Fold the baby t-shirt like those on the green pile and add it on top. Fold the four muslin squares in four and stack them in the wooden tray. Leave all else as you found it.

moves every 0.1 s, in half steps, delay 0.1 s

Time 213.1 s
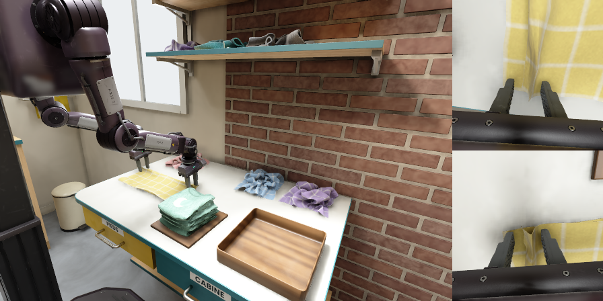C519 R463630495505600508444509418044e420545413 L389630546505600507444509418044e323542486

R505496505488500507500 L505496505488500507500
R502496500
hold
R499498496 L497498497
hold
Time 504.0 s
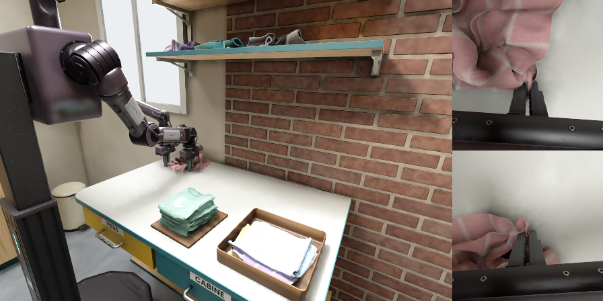C519 R452632547500600501444501417003e423557463 L415632565500600501443501418005e354525545

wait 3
R499502496 L495506497
hold
hold
R499504498 L495504497
hold
hold
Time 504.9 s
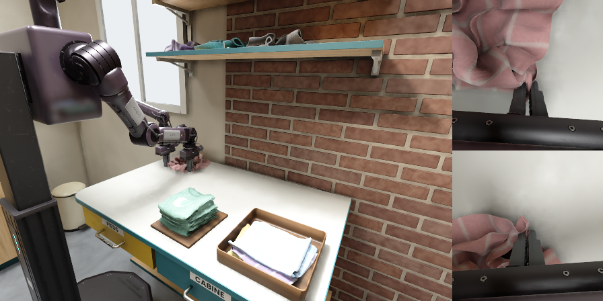C519 R452632547500600500444500417002e423557463 L415632565500600501443501418004e354525545

hold
L495506497
R499502498
hold
hold
R499504498 L495504497
hold
hold
R499502498
L495506497
hold
R499504498
L495504497
hold
L495506497
R499502498
hold
hold
R499504498 L495504497
hold
hold
R499502498
L495506497
hold
hold
R499504498
L495504497
hold
hold
L495506497
R499502498
hold
hold
R499504498 L495504497
hold
hold
R499502498
L495506497
hold
L495506497500500502495
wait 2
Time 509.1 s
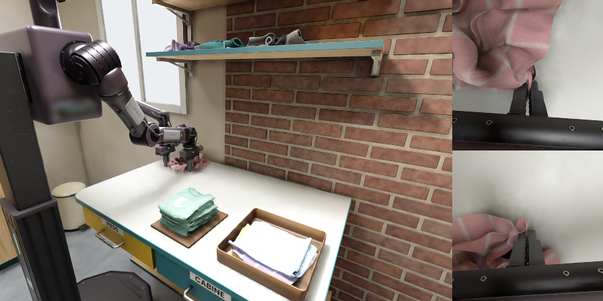C519 R452632547500600500444500417002e423557463 L415632565500600501443501418004e354525544

hold
hold
hold
R499482496502500499500 L495486497502500499500
R501460494507500496500 L492464498505498495500
R500436492510500492500 L493438503508498492500
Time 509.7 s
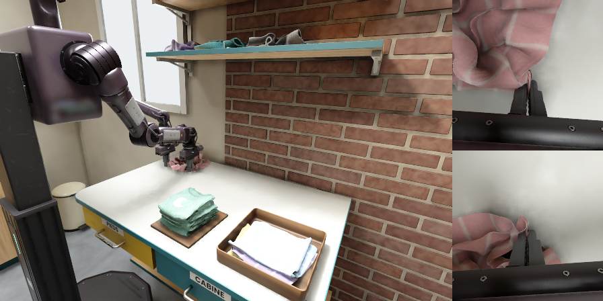C519 R453631546501600501444501417002e423557462 L415632565500600501443501418003e353525546

R499422487512500491500 L491422504512500491500
R498418483514500491500 L487422503514500491500
R499420477514500491500 L485430503514500491500
R498424473515500489500 L482436500515500489500
R497428469515500487500 L473442494515500489500
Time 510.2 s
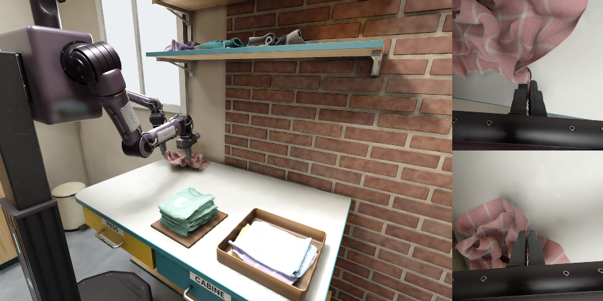C519 R453611543509599513444516419002e420564449 L412613566509599513445516418003e337516556

R493428461517500490500 L466444488517500488500e442472519
R491428457517500490500 L460444485517500488500
R492430455517500488500 L459442482517500490500
R491430457517500488500 L461442483517500488500
R493430459519500488500 L462442485519500488500
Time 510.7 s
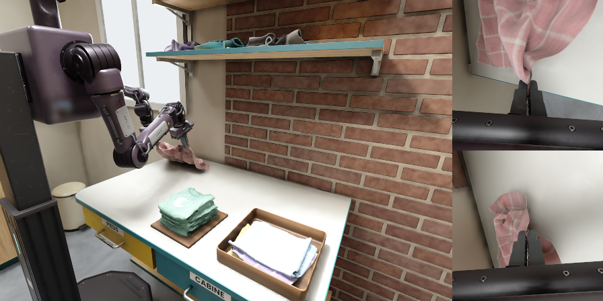C519 R451589531521593531448537423002e419568430 L402595563521593530448537423003e317508562

R493430459520500486500 L464442486522500487500
R493430457520500484500 L463440483522500487500
R493432457520500486500 L461442483520500486500
R492444463517500490500 L467450484517500490500
R494458474512500493500 L476464488512500493500e482484500
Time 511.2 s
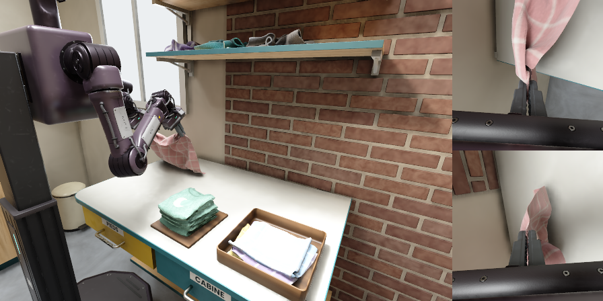C519 R449571521531583546453556431002e424567416 L392580559532583546454556431003e306504562

R497478487507500496500 L489482493507500496500
L497496497
hold
hold
hold
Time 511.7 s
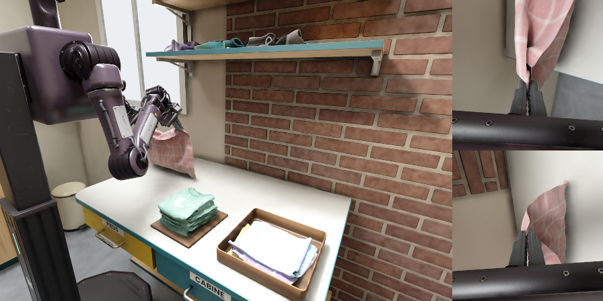C519 R448566518534579551455561435002e427566411 L389576558535579550456561434003e304502561

hold
R499498496
R499496496e510498500 L500498498
Re510498500
R499498498
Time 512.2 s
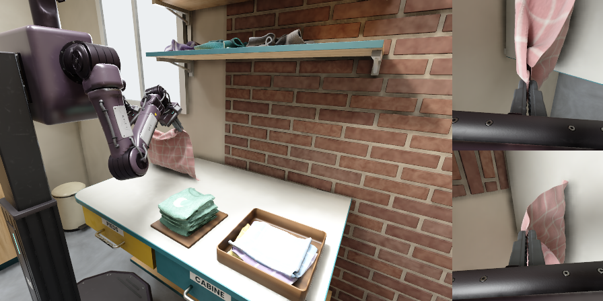C519 R448565518534579551455561435002e428566410 L389576558535579550456561434003e304502561

hold
hold
R499496498 L499496498
R499488498e499490504 L499486498e498490500
R500472498e499474504 L499472498e500474500
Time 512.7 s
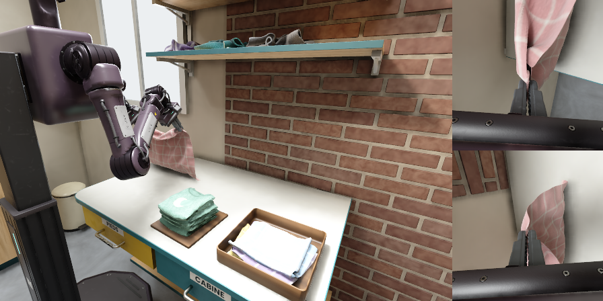C519 R448565517534579551455561435002e428566410 L389575558535579550456561434003e304502562

R500458498e497464505 L499458498e500462500
R499448498e495462511 L501448496e502456500
R499450498e498462510 L500450498e502456500
R499456498e499462506 L499458498e500460500
R499460498e500460502 L499460498e500462500
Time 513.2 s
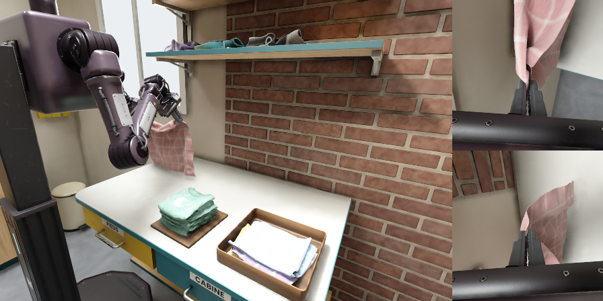C519 R448554518534579551455561435002e428557412 L389564558535579550456561435003e304491562

R499460498e500460502 L499460498e500460500
R499462498e500460502 L500460498e500460500
R499468496e501460496 L501466496e500464500
R501482496e503466495 L499480496e498476500
R500494498e502486499 L499494498
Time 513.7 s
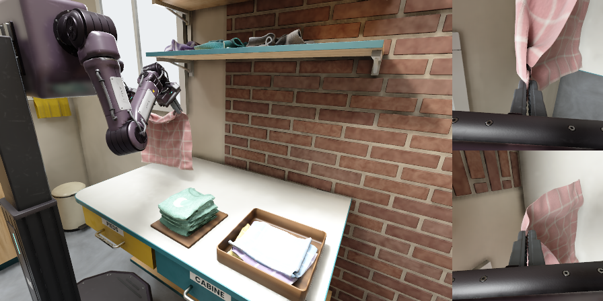C519 R448543517534579551455561435002e428543410 L389553558535579550456561434003e304479562

Re499500504
hold
hold
hold
R503488495502500499500 L496488501502500499500
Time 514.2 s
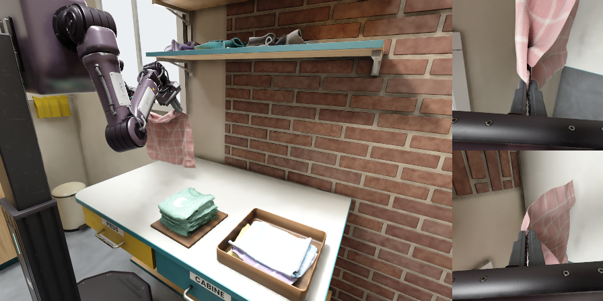C519 R448543518534579551455561435002e428543410 L389553558535579550456561434003e303479561

R510480490 L490476506
R517470488503500497500 L486466509504500499500
R519464488503502497500 L483462512505500497500
R519468490503502497500 L487468511505500497500
R514476493 L490476510
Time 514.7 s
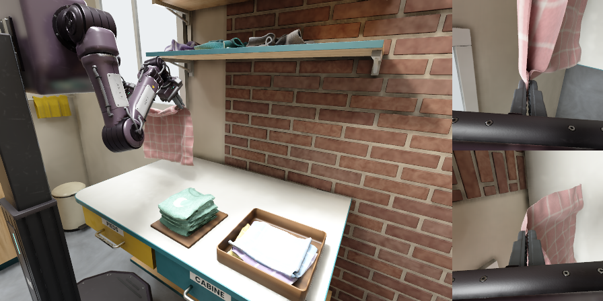C519 R452537516536578552456563436002e425544412 L386547560536577552456563436003e298477561

R508488494502500499500 L495486505
R503496497 L498494500
hold
hold
hold
